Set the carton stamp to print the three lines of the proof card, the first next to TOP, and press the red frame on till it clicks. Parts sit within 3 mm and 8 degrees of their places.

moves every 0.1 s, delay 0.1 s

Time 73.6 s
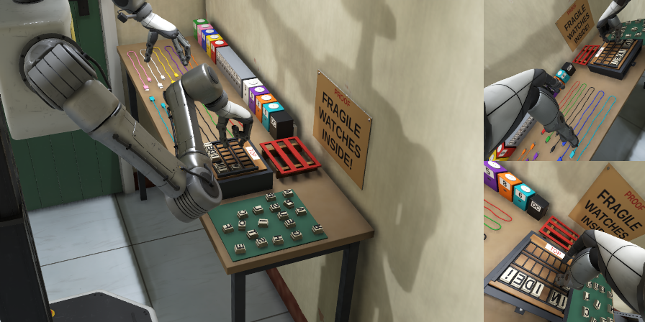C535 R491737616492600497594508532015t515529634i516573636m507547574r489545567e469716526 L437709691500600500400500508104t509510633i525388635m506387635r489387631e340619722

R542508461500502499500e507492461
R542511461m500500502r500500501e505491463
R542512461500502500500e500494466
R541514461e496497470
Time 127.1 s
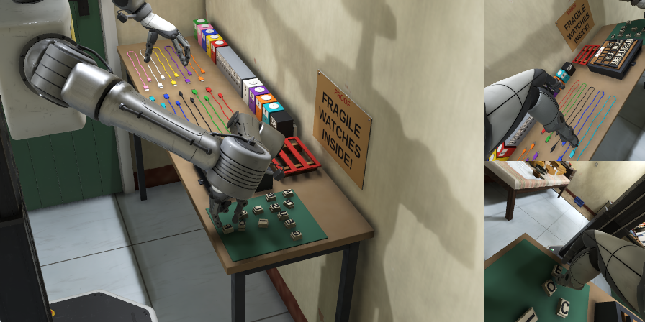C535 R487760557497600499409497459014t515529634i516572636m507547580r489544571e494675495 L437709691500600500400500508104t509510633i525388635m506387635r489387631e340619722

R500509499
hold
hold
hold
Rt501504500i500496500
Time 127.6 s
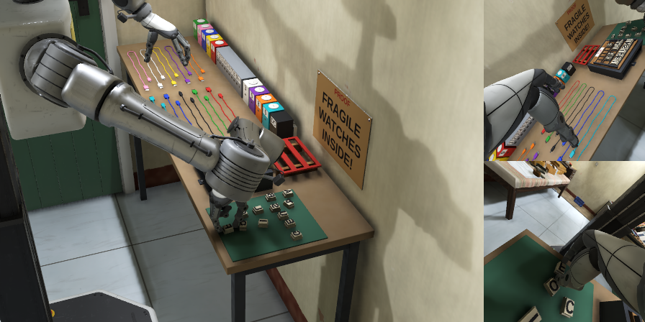C535 R487763557497600499409497459015t515528634i516573636m507547580r489544571e494677496 L437709691500600500400500508104t509510633i525388635m506387635r489387631e340619722

Rt501506500i500494500
hold
Rt500501500i500498500
Rt500505498i501494498m500500499r500500499
Rt501509497i502490497m500500496r500500497
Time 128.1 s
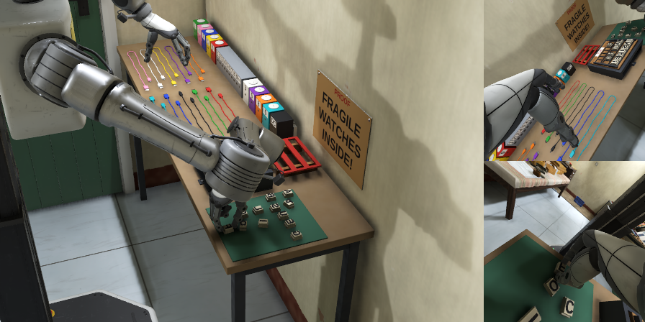C535 R487763557497600499409497459011t515531635i516570636m507547580r489544571e494677496 L437709691500600500400500508104t509510633i525388635m506387635r489387631e340619722

R499499499t501509497
Rt501508498i501493498m500500497r500500497
R499498499t500507498m500500497r500500497
R500497498t500507499m500500497r500500497
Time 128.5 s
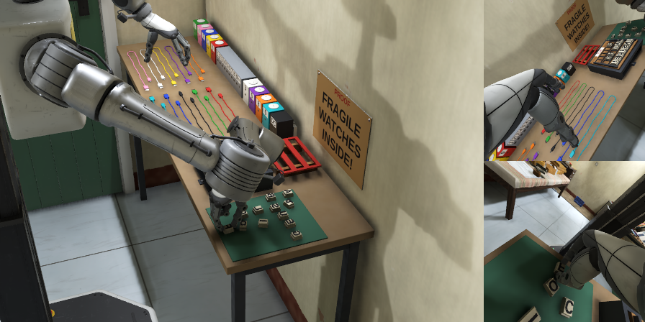C535 R487763557497600499409497459008t516533634i517568635m507547576r489544568e494677496 L437709691500600500400500508104t509510633i525388635m506387635r489387631e340619722

R500491499t500508498i500493498m500500497r500500497
R500483501t501508498i501493498m500500497r500501497
R503474511
R508468527500501500500t500508498m500500497r500501498
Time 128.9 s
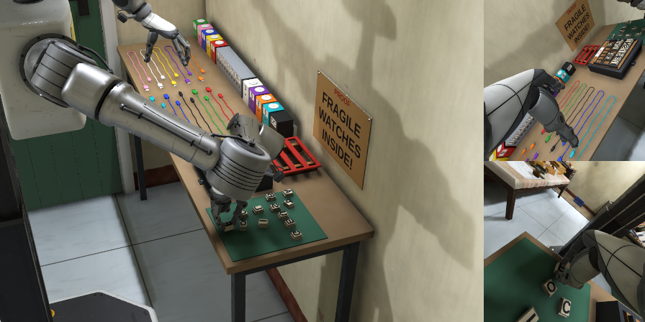C535 R487761557497600499409497459008t516533634i517567635m507547573r489544564e494675495 L437709691500600500400500508104t509510633i525388635m506387635r489387631e340619722

R511468541500502500500
R513473548500502500500t501508498m500501497r500501498
R514479551500502500500e510493547
R514483551500503500500e508493551
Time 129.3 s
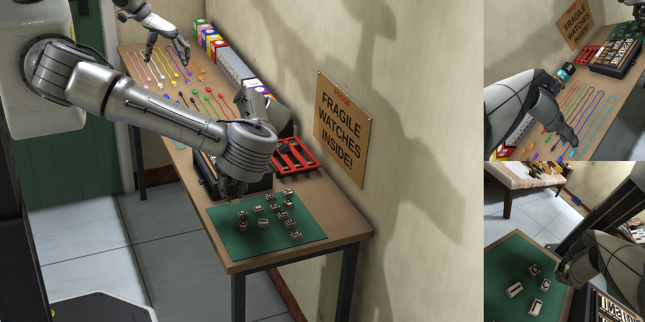C535 R492748572498600499408497461008t516533634i517568635m507548569r489545562e499671506 L437709691500600500400500508104t509510633i525388635m506387635r489387631e340619722

R514486551
R514489552501502500500
R513493549
R512496542500501499500
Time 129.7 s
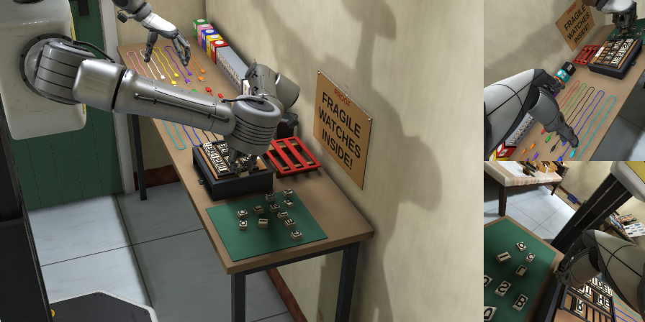C535 R498742594497600499407496464008t516533634i517568635m507548568r489546561e501669528 L437709691500600500400500508104t509510633i525388635m506387635r489387631e340619722

R508499529500501499500
R504500513
R501501501
hold
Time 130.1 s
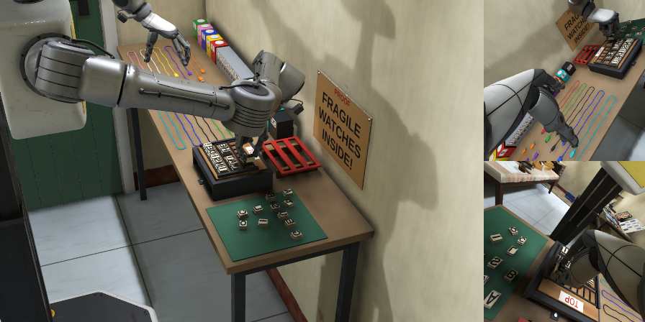C535 R502741608497600498406496465008t516533634i517568635m507548568r489546561e499669542 L437709691500600500400500508104t509510633i525388635m506387635r489387631e340619722

R499500498
hold
hold
R499506501500501500500
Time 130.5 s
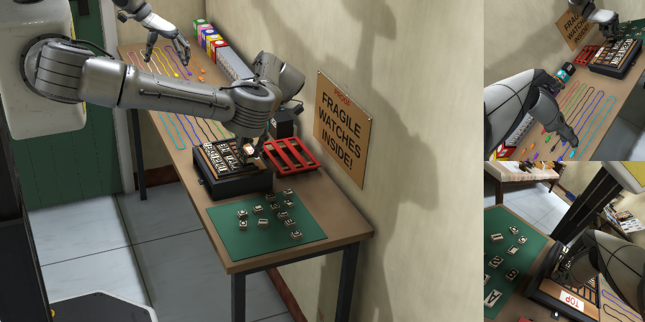C535 R502741607497600499406497465008t516533634i517568635m507548568r489546561e499669542 L437709691500600500400500508104t509510633i525388635m506387635r489387631e340619722

R498513502500502500500
R498515501
R499511499501501499500
R499506499
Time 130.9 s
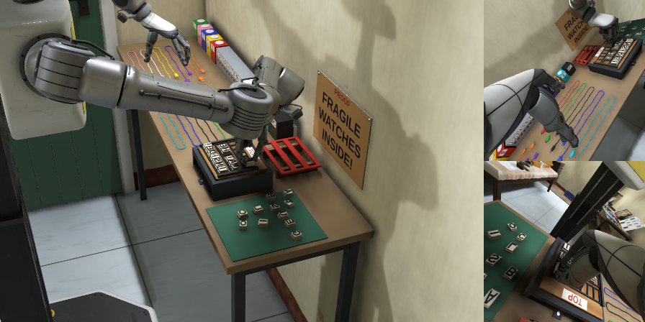C535 R501746608497600498406497467008t516533634i517568635m507548568r489546561e497672544 L437709691500600500400500508104t509510633i525388635m506387635r489387631e340619722

hold
hold
hold
Rt500504499i500496499
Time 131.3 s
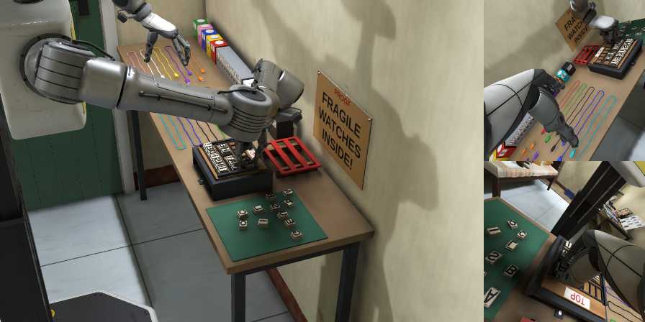C535 R501748609498600499406497467008t516533634i517568635m507548568r489546561e497673544 L437709691500600500400500508104t509510633i525388635m506387635r489387631e340619722

Rt500499500i500499500
Ri500501500
hold
Rt500499500i500501500
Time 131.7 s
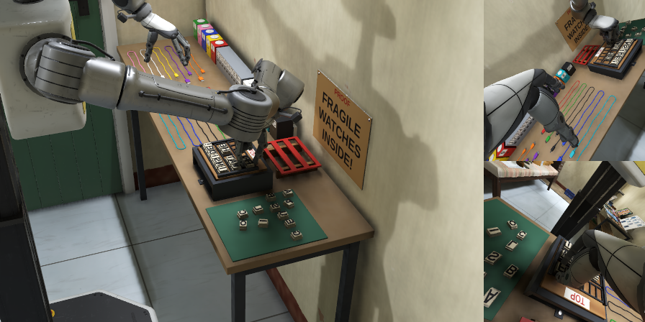C535 R501747608498600499406498467010t516532634i517568635m507548568r489546561e497673544 L437709691500600500400500508104t509510633i525388635m506387635r489387631e340619722

Ri500501500
Rt500497500i500503500
Rt500498500
Rm500499502r500499502
Rm500499503
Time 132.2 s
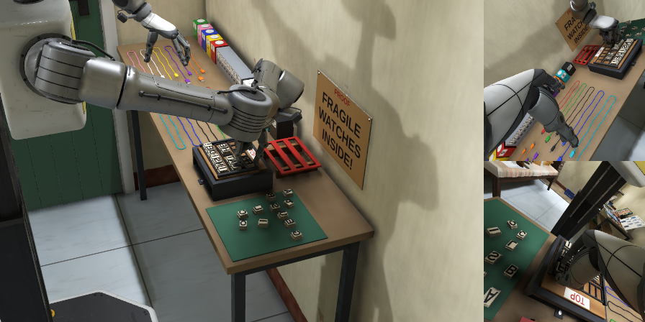C535 R501748609498600499406498467013t515530634i517571635m507548568r489546561e497673544 L437709691500600500400500508104t509510633i525388635m506387635r489387631e340619722

Rr500499502
Rr500500501
R499499498
R499498498i500502500
R499494498
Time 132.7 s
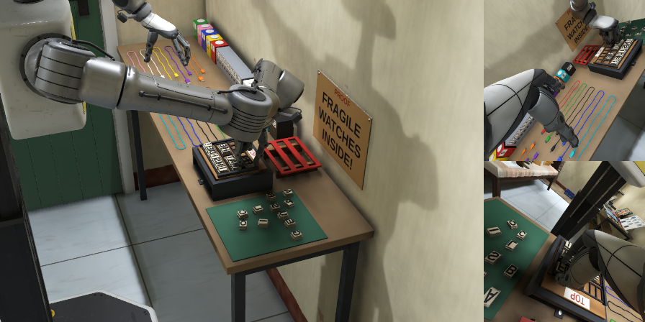C535 R501747609498600499406497467013t515530634i517571635m507547571r489545563e497673544 L437709691500600500400500508104t509510633i525388635m506387635r489387631e340619722

R499486497e504491499
R498482485500499500500m500500501e507489485
R496483465500498500500m500500504r500499503e510490466
R494493450500496501500t500499500m500500506r500499506e508495455
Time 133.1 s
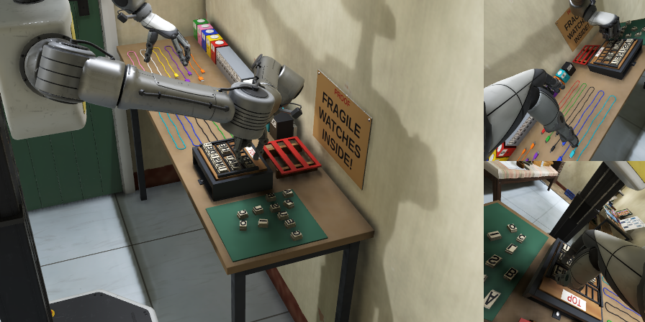C535 R501743607498600499406498467014t515530634i517573635m507547571r489545563e499670540 L437709691500600500400500508104t509510633i525388635m506387635r489387631e340619722

R494506445500495501500m499500506r500499506
R494519447500495501500i499500500m499500505r500500504
R494527450500496500500r500500502
R495530457499497500500m500500502
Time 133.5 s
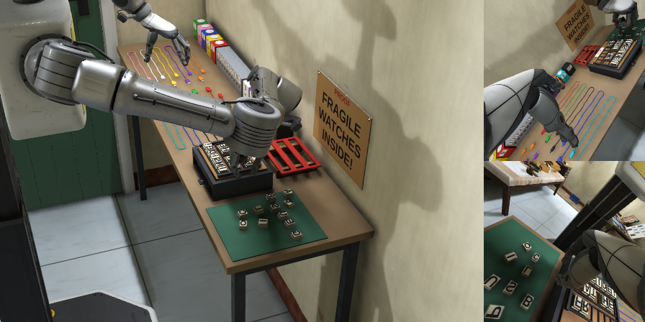C535 R499745586498600500408498461015t515529634i517573635m507547578r489543570e501670521 L437708690500600500400500508104t509510633i525388635m506387635r489387631e340619722

R496528467499497500500r500500501
R497521479
R498512489
R499505497500500500500
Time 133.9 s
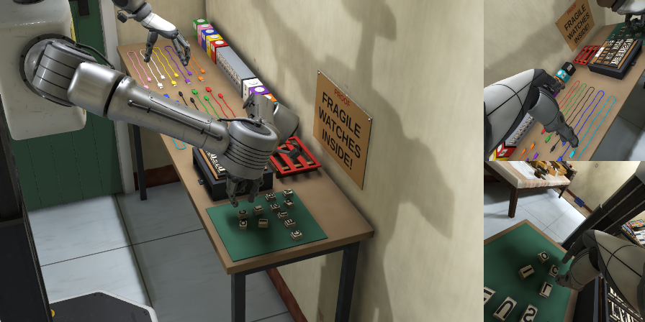C535 R497756572498600499410497457015t515529634i516573635m507547580r489544571e498675510 L437709691500600500400500508104t509510633i525388635m506387635r489387631e340619722

hold
hold
hold
R498501499t499497500i500502500
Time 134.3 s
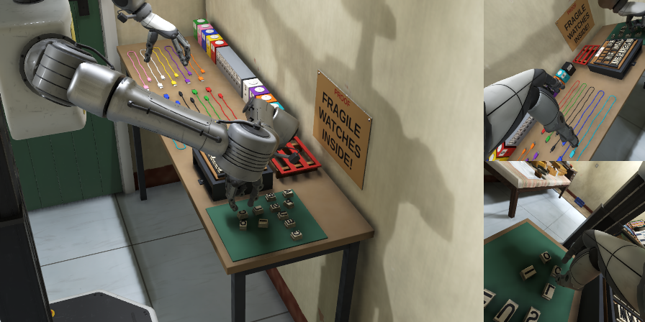C535 R497757572498600499410497457015t515529634i516573635m507547580r489544571e498676510 L437709691500600500400500508104t509510633i525388635m506387635r489387631e340619722

R497505500
R497513500i500502500
R498517499
R499513498
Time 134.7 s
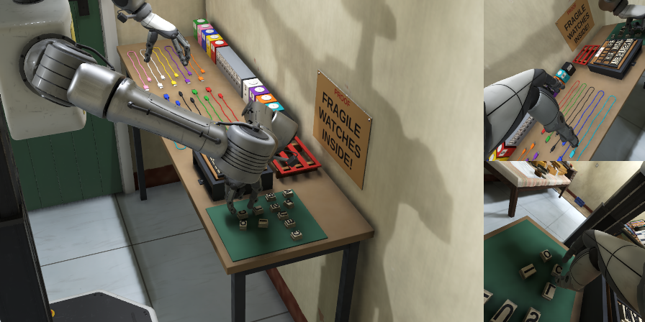C535 R497761572497600498410497457019t515526634i516575635m507547580r489544571e497677511 L437709691500600500400500508104t509510633i525388635m506387635r489387631e340619722

hold
hold
hold
Rt501503500i500497500
Rt501504500i500496500
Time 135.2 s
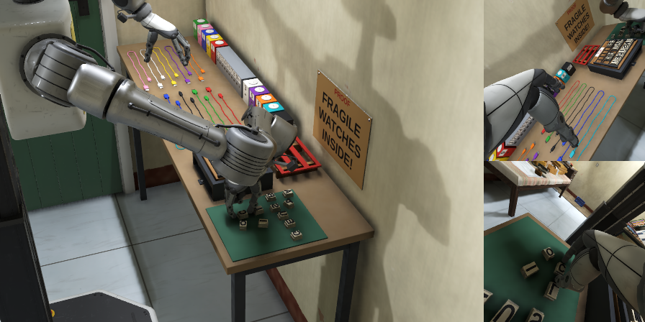C535 R497763572498600499410497457019t515526634i516576635m507547580r489544571e496679512 L437709691500600500400500508104t509510633i525388635m506387635r489387631e340619722

Ri500496500
Rt501503500i500496500
Rt501503500i500496500
Ri500496500
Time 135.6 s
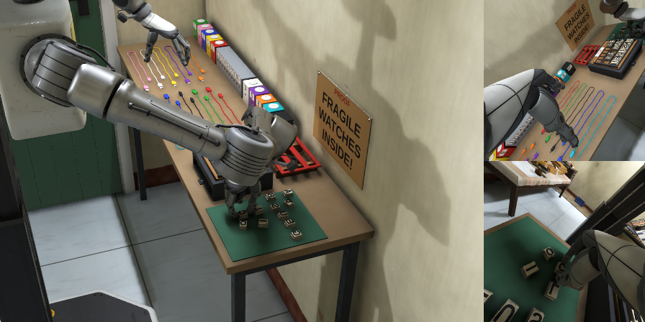C535 R497763572498600499410497457012t515530634i517571635m507547580r489544571e496679512 L437709691500600500400500508104t509510633i525388635m506387635r489387631e340619722

Rt501503500i500498500
Rt500502500i500497499
Rt500506499i501493498m500500497r500500497
Rt500507498i501492498
Rt501507498m500500496r500500497
R500499499t500506498m500500497r500500497
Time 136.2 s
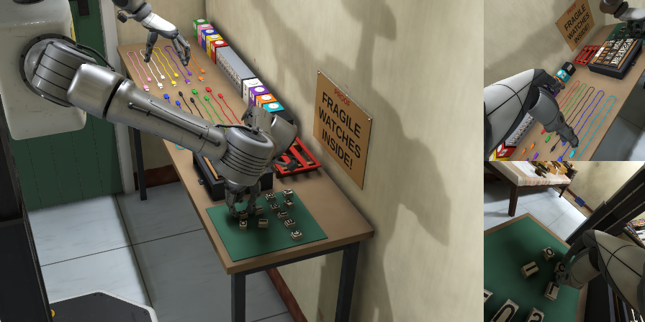C535 R497763572498600499410497457009t516532634i517568635m507547577r489544568e496679512 L437709691500600500400500508104t509510633i525388635m506387635r489387631e340619722

R500498499t500506499m500500497r500500497
R500497499t500506499m500500497r500500497
R499492500t500506499m500500497r500501497
R499482501t501508498i501493498m500500497e505489500
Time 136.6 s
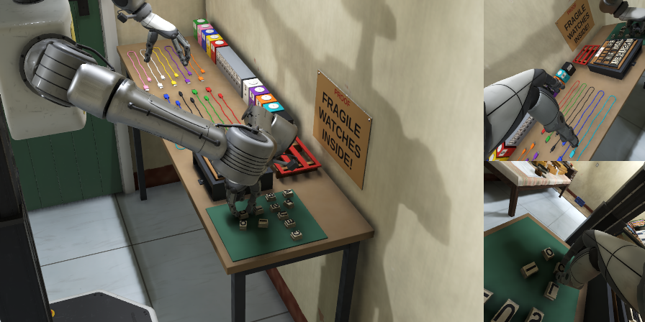C535 R497763572498600499410497457008t516532634i517567635m507547573r489544565e496679511 L437709691500600500400500508104t509510633i525388635m506387635r489387631e340619722

R497473509e507485505
R494466524500502500500t501508498m500500497r500501498e508484516
R491465538
R490469545500503500500
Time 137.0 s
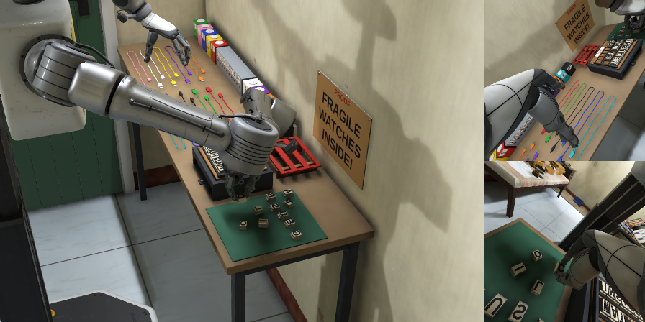C535 R495751579498600499409498459008t516533634i517567635m507547570r489545562e499673513 L437709691500600500400500508104t509510633i525388635m506387635r489387631e340619722

R489475548500503500500t500508498m500501499r500501498
R489479549500503500500
R488484550501503501500
R488489551501503500500
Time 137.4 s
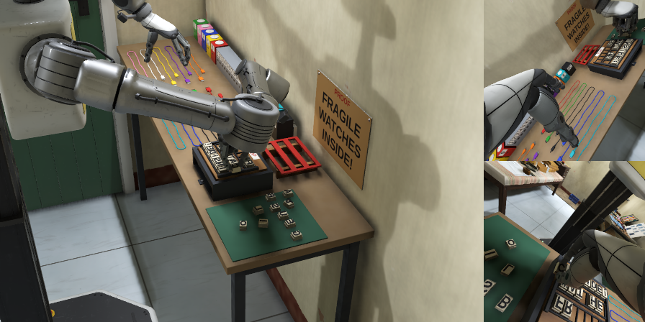C535 R491741599498600498407497462008t516533634i517567635m507548568r489546560e500671529 L437709691500600500400500508104t509510633i525388635m506387635r489387631e340619722

R489494548501502500500e492497548
R490500539
R493504526501501500500
R497505511
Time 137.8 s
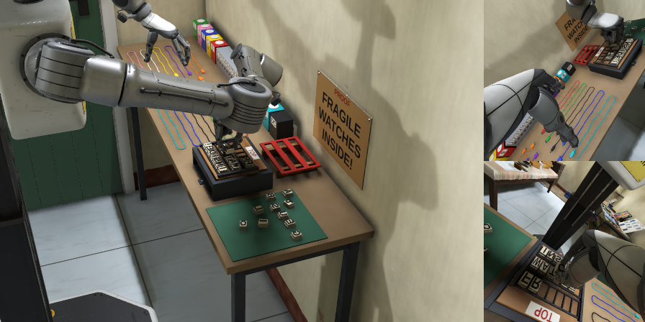C535 R487740618497600498407497464008t516533634i517567635m507548568r489546560e497670547 L437709691500600500400500508104t509510633i525388635m506387635r489387631e340619722

R500503501
hold
hold
hold
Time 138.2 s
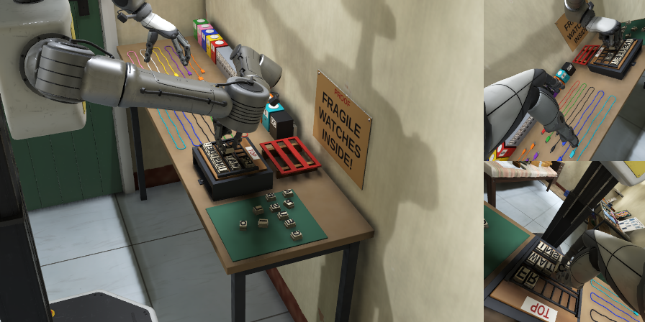C535 R487741619497600499406497465008t516533634i517567635m507548568r489546560e496671550 L437709691500600500400500508104t509510633i525388635m506387635r489387631e340619722

hold
R498506501500502500500
R498513502500503500500
R498515501
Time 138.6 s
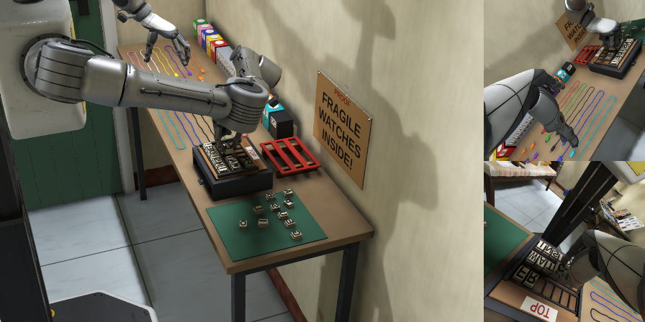C535 R486743620497600499406497467008t516533634i517567635m507548568r489546560e496672550 L437709691500600500400500508104t509510633i525388635m506387635r489387631e340619722

R499512499
R499506499
hold
hold
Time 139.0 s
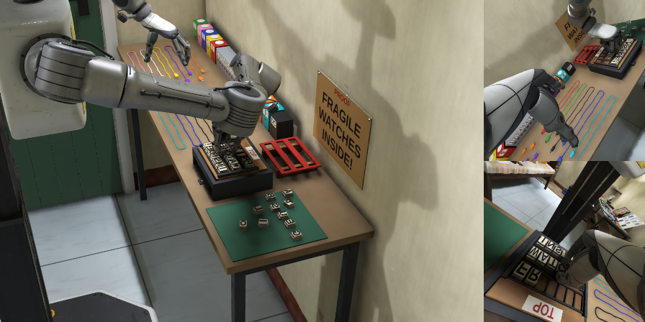C535 R486748621497600499405497468008t516533634i517567635m507548568r489546560e494675552 L437709691500600500400500508104t509510633i525388635m506387635r489387631e340619722

hold
Rt500504499i500496499
Rt500499500i500499500
Ri500501500
hold
Rt500499500i500501500
Ri500501500
Rt500497500i500503500
Ri500502500
Rt500499500
Rt500499500
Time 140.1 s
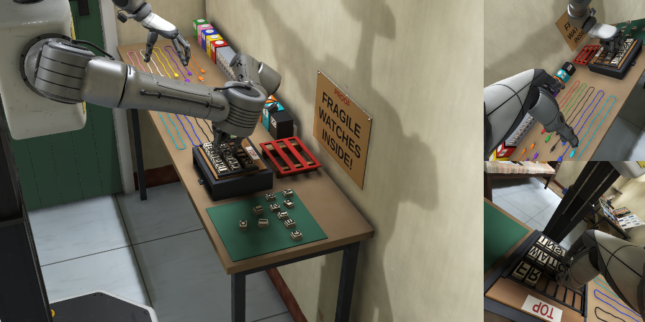C535 R486748621497600499405497468013t515530634i517570635m507548568r489546560e494675552 L437709691500600500400500508104t509510633i525388635m506387635r489387631e340619722

hold
Rt500498500
Ri500501500
R499498498
R499494498
R500486497i500502500
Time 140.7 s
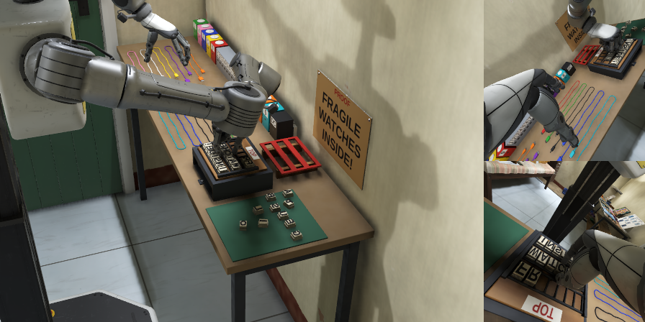C535 R486747621497600499405497468013t515529633i517570635m507548568r489546560e494675551 L437709691500600500400500508104t509510633i525388635m506387635r489387631e340619722

R506482486t500500501i500501500m500500502r500499502
R515482468500499500500m500499506r500498505
R521490454500497500500i499501500m500500506r500499506e513490463
R524500449500496500500m500500504r500499506e510493463
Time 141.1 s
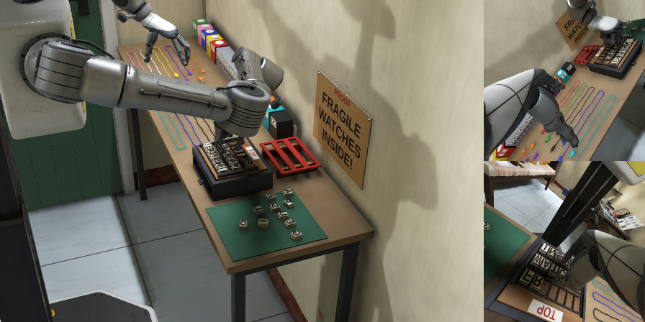C535 R489741615497600499406497467015t515528634i517572635m507548571r489545562e497672545 L437709691500600500400500508104t509510633i525388635m506387635r489387631e340619722

R523509450500496500500m500500502r500499506e506498466
R523515452499497500500m500500502
R522520454499497500500m500500502r500499503
R522524454500497500500m500500502
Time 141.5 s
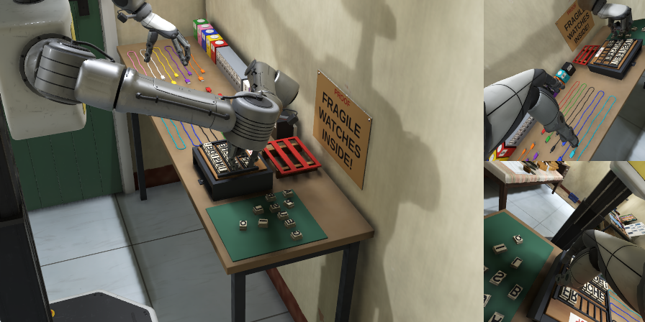C535 R499744595498600499407497462015t515529634i516573635m507547575r489544570e500670529 L437709691500600500400500508104t509510633i525388635m506387635r489387631e340619722

R518525459500497500500m500500502r500500501
R515524467m500500502
R509518479m499500502
R504511490m499500502
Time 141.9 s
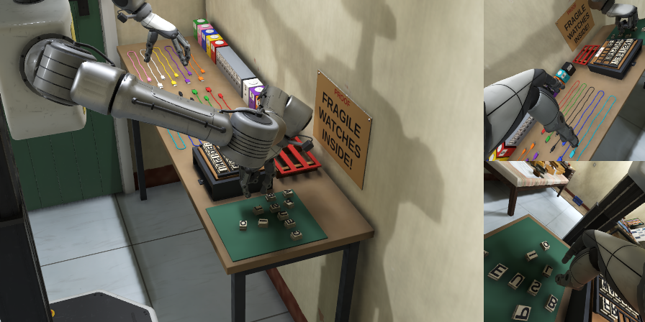C535 R507754579497600499409497459015t515529634i516573635m507547578r489543571e499674519 L437709691500600500400500508104t509510633i525388635m506387635r489387631e340619722

R500504497m500500502
hold
hold
hold
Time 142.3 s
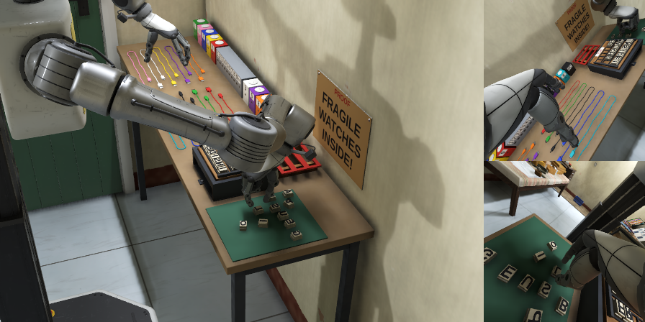C535 R508757576497600499409497459015t515529634i516573635m507547580r489543571e498675518 L437709691500600500400500508104t509510633i525388635m506387635r489387631e340619722

R498502499t500498500i500502501
R497505500
R497512500i500501500
R498517499
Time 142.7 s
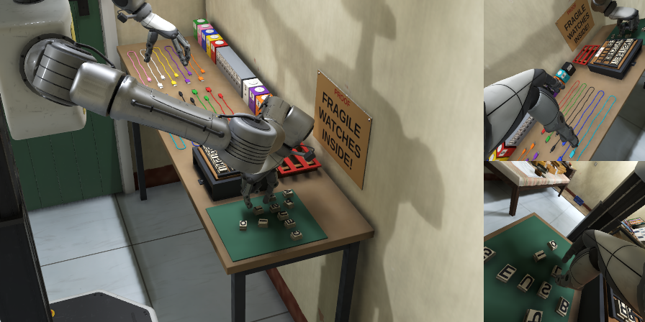C535 R507759576498600499409497459018t515527634i516575636m507547580r489543571e498676518 L437709691500600500400500508104t509510633i525388635m506387635r489387631e340619722

R498513499
R499505499
hold
hold
Rt501503500i500499500
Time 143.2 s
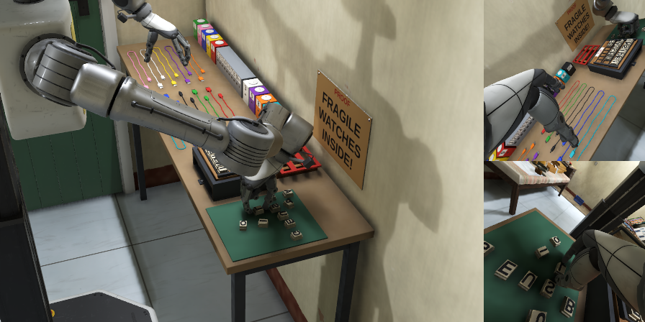C535 R507764576497600499409497459018t515527634i516575635m507547580r489543571e497679520 L437709691500600500400500508104t509510633i525388635m506387635r489387631e340619722

Rt501506500i500495500
Rt501506500
Rt501505500i500495500
Rt500501500i500499500
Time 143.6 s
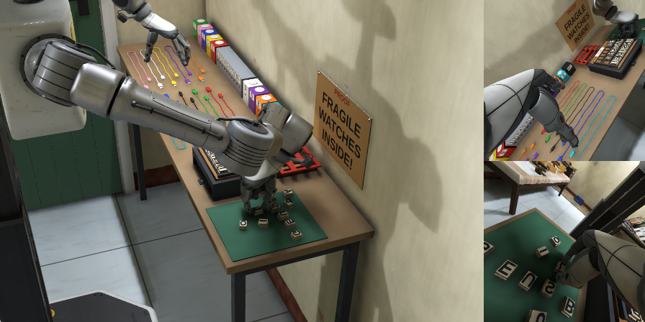C535 R507764576498600499409497459011t515532635i516571636m507547580r489543571e497679520 L437709691500600500400500508104t509510633i525388635m506387635r489387631e340619722

Rt500505499i500495499m500500499r500500499
Rt501509497i501491497m500500496r500500497
Rt500509497
Rt501509498i502491498m500500496r500500497
R500498499t500509498i501491498m500500497r500500497e502497504
Rt501509498m500500497r500500497
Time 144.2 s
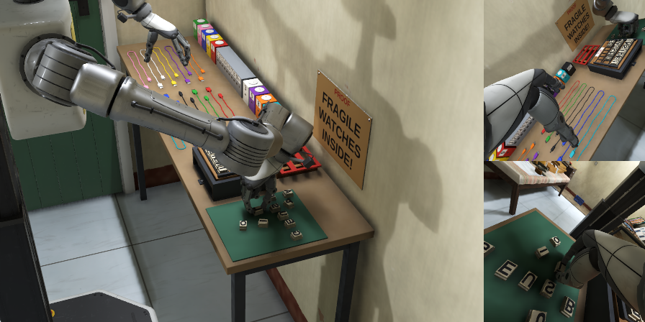C535 R507764576498600499409497459009t516533634i516570635m507547576r489543569e497679520 L437709691500600500400500508104t509510633i525388635m506387635r489387631e340619722

R500497499t501509498i501492498m500500497r500500497
R498495499t500508498i501493498m500500497r500501497
R498487500
R498478503
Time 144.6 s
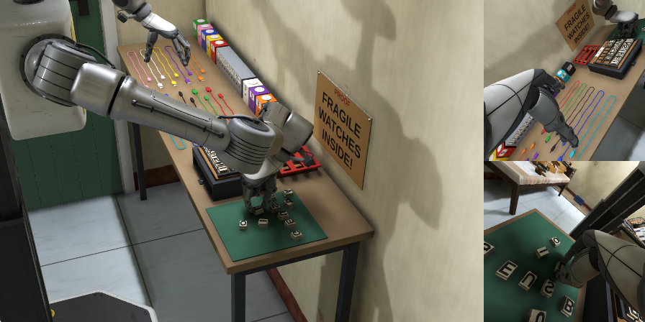C535 R507763576498600499409497459008t516533634i517569635m507547572r489543565e498678519 L437709691500600500400500508104t509510633i525388635m506387635r489387631e340619722

R496467515t500507498m500501499r500501499
R492461527500501500500t500507498
R489464539500502500500t500508498
R488471544e503488537
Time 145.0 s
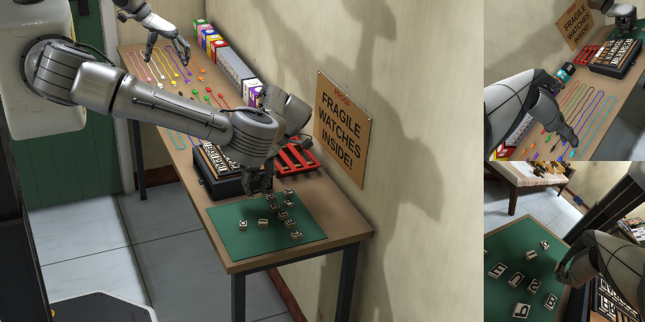C535 R506751583498600499409498459009t516533634i516569635m507548570r489545563e500672521 L437709691500600500400500508104t509510633i525388635m506387635r489387631e340619722

R486478548500502501500t500508498e500491543
R486483550500502500500t500508498e496494546
R485488550500502500500t500508498e492498548
R485490551501502500500t500508498e489498550
